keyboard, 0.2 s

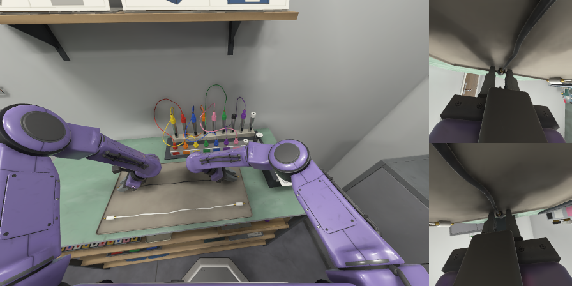R 88 598 361, 76 64 7, -9 0 100, 23. L -413 598 310, -77 64 -9, 11 -1 -99, 24. Base. Head 0 46. Camera 621, 0 72 70, 100 0 0

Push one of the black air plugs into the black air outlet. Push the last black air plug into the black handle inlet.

-
